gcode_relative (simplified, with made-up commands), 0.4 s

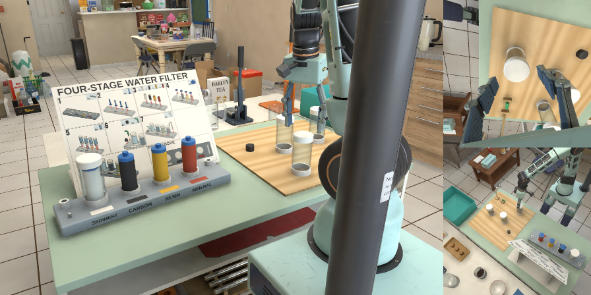R 403 -206 159, 7 -12 -99, 90 43 1, 80. Base. Camera -300 415 483, 81 -43 -39, -47 -88 -2

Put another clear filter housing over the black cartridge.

G91 G1 X0.2 Y0.7 Z-12.0 A-0.4 B0.2 C0.3 S80.0
